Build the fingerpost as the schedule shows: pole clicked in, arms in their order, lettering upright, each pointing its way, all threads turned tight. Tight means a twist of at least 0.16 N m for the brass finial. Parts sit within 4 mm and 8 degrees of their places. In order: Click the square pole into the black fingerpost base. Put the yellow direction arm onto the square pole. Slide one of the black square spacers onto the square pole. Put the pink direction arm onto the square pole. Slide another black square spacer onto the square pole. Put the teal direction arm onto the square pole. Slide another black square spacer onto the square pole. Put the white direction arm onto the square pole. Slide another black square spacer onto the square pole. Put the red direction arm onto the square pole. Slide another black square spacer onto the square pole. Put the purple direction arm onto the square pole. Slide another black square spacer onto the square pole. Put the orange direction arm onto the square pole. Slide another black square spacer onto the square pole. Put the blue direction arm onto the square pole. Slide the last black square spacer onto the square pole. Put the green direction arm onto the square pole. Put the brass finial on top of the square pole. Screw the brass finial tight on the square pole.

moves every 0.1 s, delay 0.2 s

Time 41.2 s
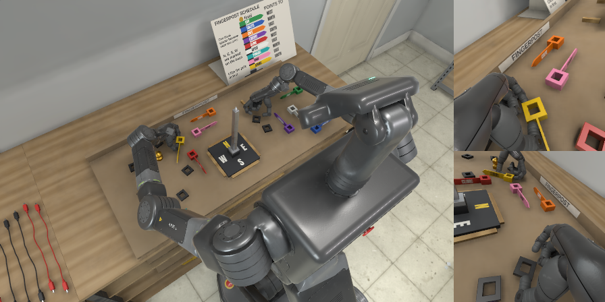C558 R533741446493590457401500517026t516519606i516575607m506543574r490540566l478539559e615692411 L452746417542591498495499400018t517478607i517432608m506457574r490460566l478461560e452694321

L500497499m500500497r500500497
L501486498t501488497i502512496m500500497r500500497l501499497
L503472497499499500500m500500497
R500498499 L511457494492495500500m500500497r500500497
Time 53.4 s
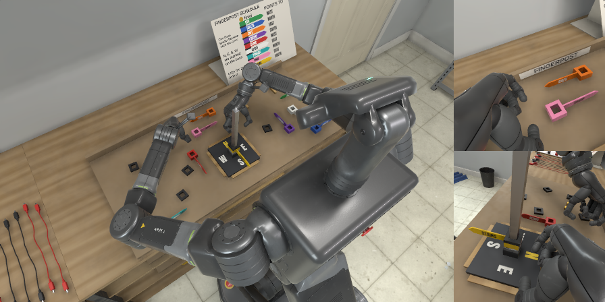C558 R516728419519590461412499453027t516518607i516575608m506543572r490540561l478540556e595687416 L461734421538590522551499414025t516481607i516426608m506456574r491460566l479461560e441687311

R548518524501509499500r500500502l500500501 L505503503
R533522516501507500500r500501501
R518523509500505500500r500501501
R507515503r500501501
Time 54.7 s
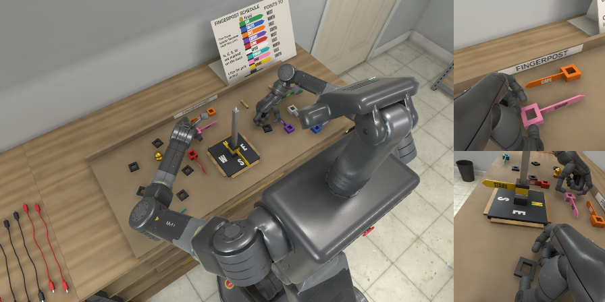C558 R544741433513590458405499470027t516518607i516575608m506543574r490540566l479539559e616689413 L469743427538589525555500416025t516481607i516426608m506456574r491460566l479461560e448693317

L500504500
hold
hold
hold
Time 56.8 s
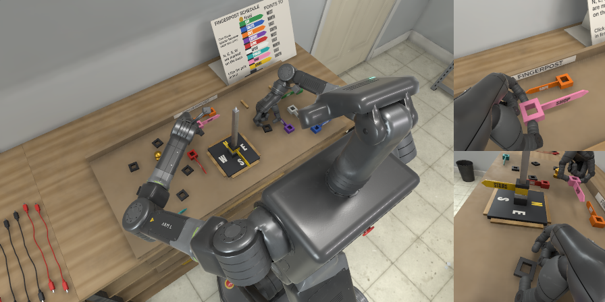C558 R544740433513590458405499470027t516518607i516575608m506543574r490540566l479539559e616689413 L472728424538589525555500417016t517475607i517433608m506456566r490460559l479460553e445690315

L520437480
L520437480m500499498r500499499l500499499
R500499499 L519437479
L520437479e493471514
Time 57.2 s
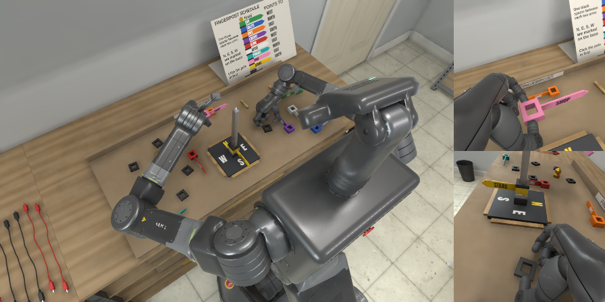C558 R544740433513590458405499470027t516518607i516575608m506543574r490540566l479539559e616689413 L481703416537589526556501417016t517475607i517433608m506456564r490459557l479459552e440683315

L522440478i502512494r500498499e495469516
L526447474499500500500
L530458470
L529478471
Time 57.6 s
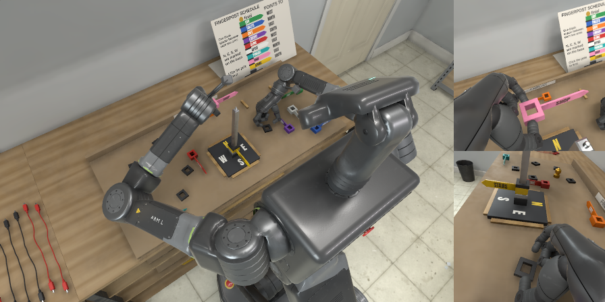C558 R544741433513590458405499470027t516518607i516575608m506543574r490540566l479539559e616689413 L489679408537589526556501417016t517475607i517433608m506455563r490458556l478459551e437672319

L523494476
L514501485
hold
hold
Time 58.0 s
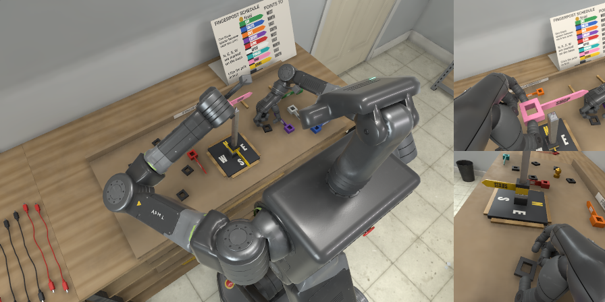C558 R544741433513590458405499470027t516518607i516575608m506543574r490540566l479539559e616689413 L499672397537589526556500417016t517475607i517433608m506455563r490457556l478459551e438667324

hold
L500499498
R500502499 L504499501501500499500
R500508499 L511500506502501498500
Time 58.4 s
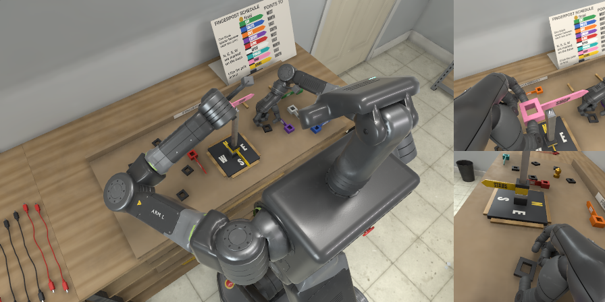C558 R544741433513590458405499470027t516518607i516575608m506543574r490540566l479539559e616689413 L500672397537589525556500417016t517475607i517433608m506455563r490457556l478459551e438667324

R499512499 L515500510502501497500
R499513499501500500500 L515500510502501498500
R500510499 L511503506501501498500
R500506498 L506507502
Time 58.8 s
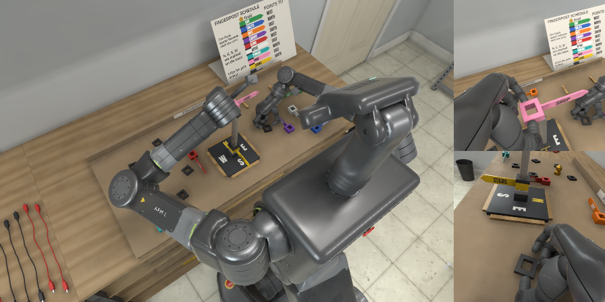C558 R543744433513590458405499470027t516518607i516575608m506543574r490540566l479539559e615690412 L504672400540588527555500417016t517475607i517433608m506455563r490457556l478459551e440669327

R500502498 L502510499
L500510498501500500500
R500500499t500501500 L500511499
L500512499
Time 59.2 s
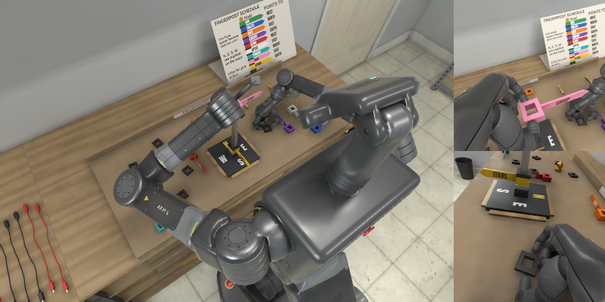C558 R543747433513590458405500470027t516518607i516575608m506543574r490540566l479539559e614691412 L507676401541587527555500416016t517475607i517433608m506455563r490457556l478459551e442671328

L499516499e499507493
L500522498e499510491
L500530499e500516488
L500539499e502522485
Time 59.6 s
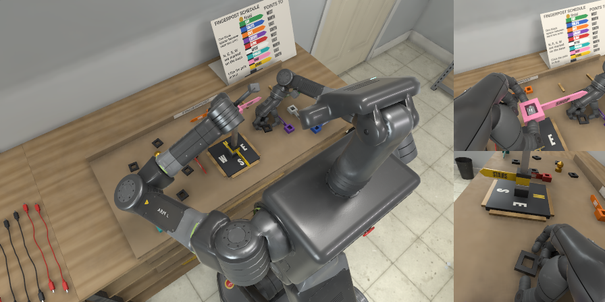C558 R543747433513590458405500470026t516518607i516575608m506543574r490540566l479539559e614691412 L507682402541587527555500416016t517475607i517433608m506455563r490457556l478459551e442674326

L500547499e503525482
Rt499501499 L500549499e504525481
L500549498e505524481
L500549499e506523481
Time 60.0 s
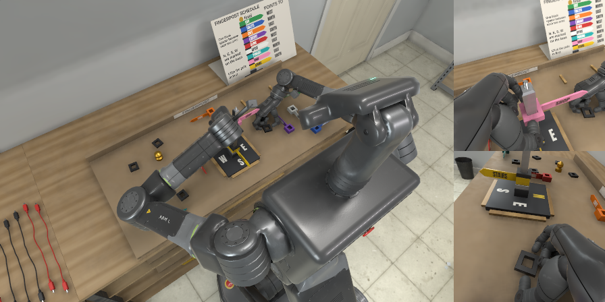C558 R543747433513590458405500470026t516518607i516575608m506543574r490540566l479539559e614691412 L507699402541587527555500416016t517475607i517433608m506455563r490457556l478459551e443682320

Rt501500500i500501500 L500547499e507520483
Rt500499501 L500545499e507518485
L500537498
L500525498
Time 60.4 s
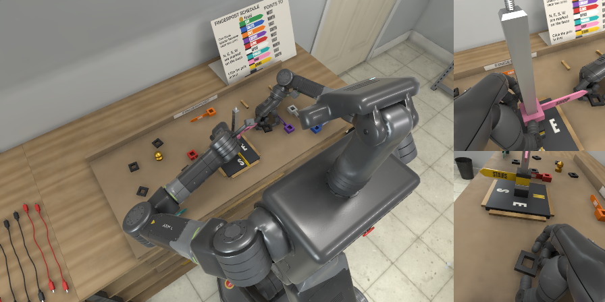C558 R543747433513590458405500470025t516519606i516575607m506543574r490540566l479539559e614691412 L507719402541587527554500416016t517475607i517433608m506455563r490457556l478459551e445691313

L500513499
L500505499
hold
hold
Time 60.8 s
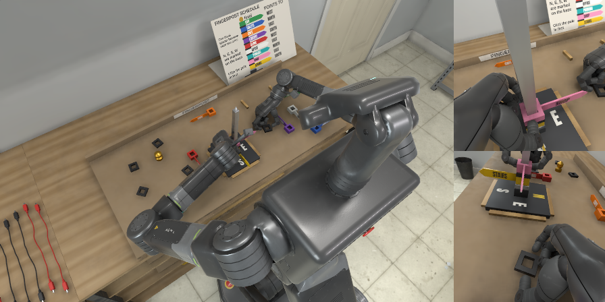C558 R543747433513590458405500470026t516519606i516576607m506543574r490540566l479539559e614691412 L507729401541587527554500416016t517475607i517433608m506455563r490457556l478459551e447696309

R500500499t500505500i500495500 Lt500494498i501507497
R500501499 L500498499t499500500i500501500
Lt500501500i500499500
Rt500503500i501495500 L499497499t500502500i500498500
Ri501495500 L492490495t500503500i500498500
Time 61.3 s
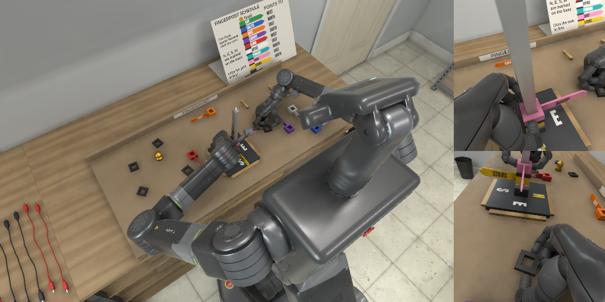C558 R544747434513590458404500470022t517520606i517572607m506543574r490540566l479539559e614691412 L507728401541587527555500416017t517475607i517432608m506455563r490457556l478459551e447696309

Rt500501500 L483483489499501499500t500503500i500498500
Rt499500500i499500500 L468481480493505496500t499505500i499495500m500501504r500501504l500500502
Rt499505499i500497498m500500499r500500499l500500499 L458483474487510494500t499503500m500501506l500501503e465459474
Rt500509498i501492497m500500497r500500497l500500497 L456486474481514492500m500500507r500502507l501502506e470459478
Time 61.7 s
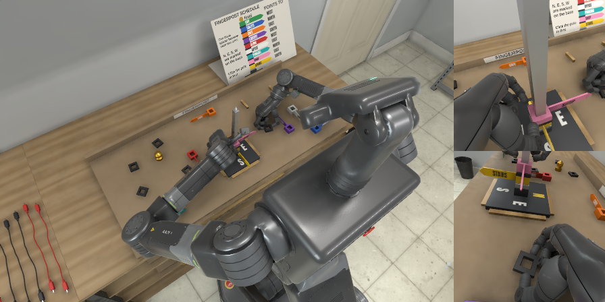C558 R544747434513590459404500470019t518521606i517568608m506543574r490540566l479539559e614691412 L503724399543587525553498416022t517479607i517430608m506455563r490457556l478459551e444694307

Rt500512497i502489496l501500497 L460490477478517491500t500500499m500500506e484475488
R499499499m500500497r500500497 L464492479477520491500m500500505r499499503l500500503e495493497
R499490499t500512496i502488495m500500497r500500497l501501498 L463495472483525495500m500501504r500500502l500500502e498500492
R499476498m500500497l500500498 L459498462492530498500r500500502l500500502e495496481
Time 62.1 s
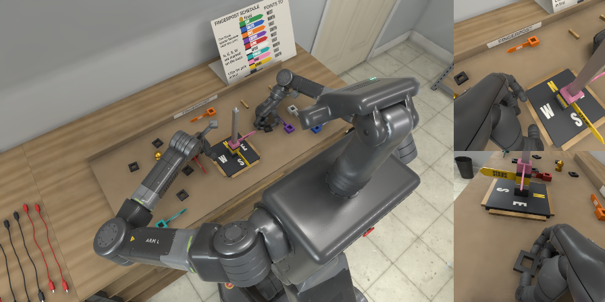C558 R543747433513590459405500470017t518523606i517567607m506543571r490540563l479539557e614691412 L486720388553584493535470411025t516481607i516426608m506456571r490459563l479461557e434680298

R492459494500498500500t500509497i501490496m500500497r500500497l500500498e505486508 L458504452498533501500
R484448488500496500500t500505498i501494498m500500497r500500497l500500498e498484511 L460509447500534502500
R477441485500494500500m500500497l500501498e490483512 L464513446500533502500r500501501
R474439484499494500500m500500497r500501498l500501498 L467515447500532501500
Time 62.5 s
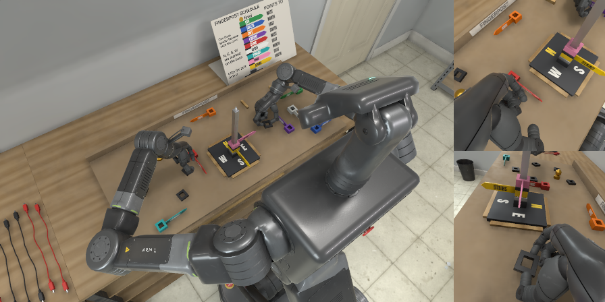C558 R541736432514590459405500469017t517524607i517568608m506543567r491540560l479540554e616689413 L469720371545581462496460409025t517481606i516426608m506457574r490459565l479460559e431679291

R472438484499494500500t500504498l500501498 L468517447500532501500
R473438483500493500500m500501498r499501498 L468518446501532501500
R474440483500493500500r499501499l500501499 L470518448510530495500
R476443484500494500500m500501499 L473519452520528486500
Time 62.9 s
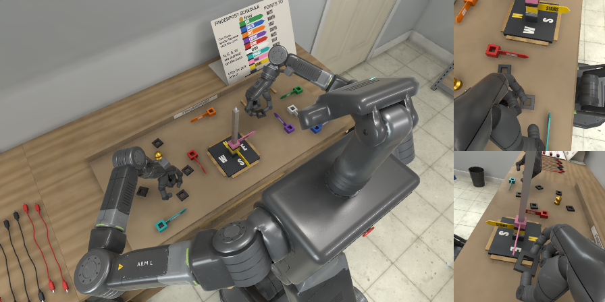C558 R531712426517590460408500461017t517524607i517568608m506543564r491541557l478541552e610682418 L454727348523582447457460419025t517481606i516426608m506457574r490460566l479460559e430675279

R476444484499495500500 L478522462523524481500
R475442484499494500500m500501499r500502499e465473510 L485525475519518483500
R470445483500493500500 L492521488512512489500
R465454479500493500500 L498510496505506495500
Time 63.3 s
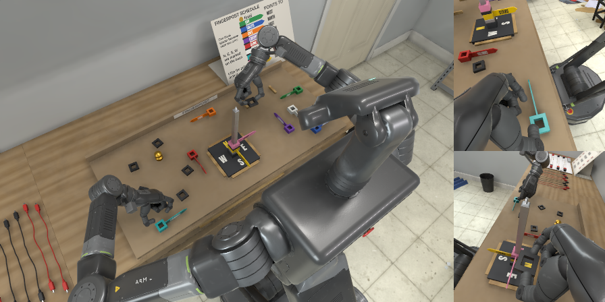C558 R520688419521590461412500453017t517524607i517568608m506544563r490542557l478542551e598674423 L444736331522590461425490434025t517481606i516426608m506457574r490460566l479460559e431673265

R464470477499495500500
R469488480500496500500
R479499486 L502499500
R491501493
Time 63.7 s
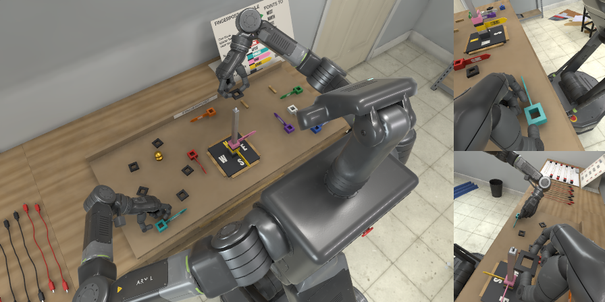C558 R506672412524590463416500446018t517524607i517568608m506545562r490543556l478542551e581664424 L442740330526591466420500440025t517481606i516426608m506457574r490460566l479460559e432676265

hold
hold
hold
hold
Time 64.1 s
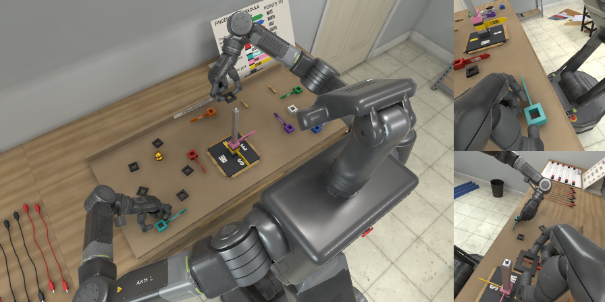C558 R502673409525590464417500444018t517524607i517568608m506545562r490543556l478542551e575663423 L443740330526591466420500440025t517481606i516426608m506457574r490460566l479460559e432676265

hold
R502500500
hold
hold
hold
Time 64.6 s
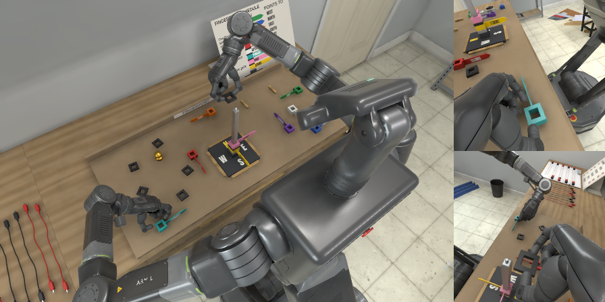C558 R502673409525590464417500444018t517524607i517568608m506545562r490543556l478542551e575663423 L443740330526591466420500440025t517481606i516426608m506457574r490460566l479460559e432676265

R507499492 L502504500
R512500485500501501500 L502509501
R514500482 L502512501
R512501485 L502511500
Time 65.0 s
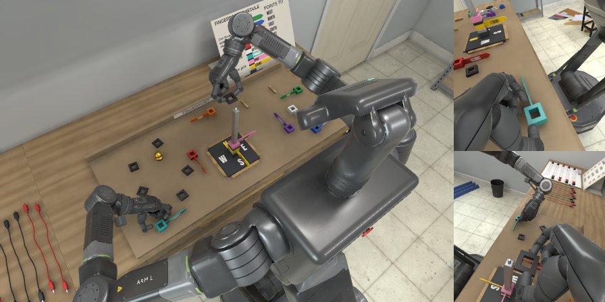C558 R503673407524590464417500444018t517524607i517568608m506545562r490543556l478542551e576664423 L443741330526591466420500440025t517481606i516426608m506457574r490460566l479460559e432676265

R508504491 L501508499
R504508495499500500500 L501504500
R502511498
R502512500
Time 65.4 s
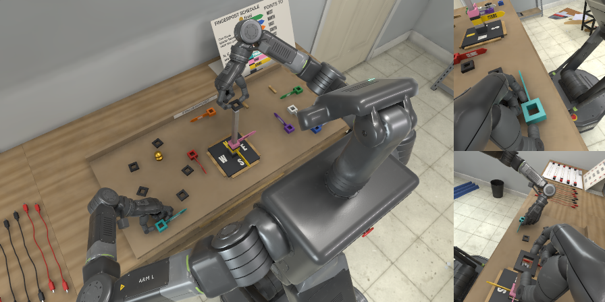C558 R507675402523590464416500445018t517524607i517568608m506545562r490543556l478542551e581668423 L443746330526591466420500440025t517481606i516426608m506457574r490460566l479460559e433678266

R502512500
R502512500
R502517500e506506499
R501523500
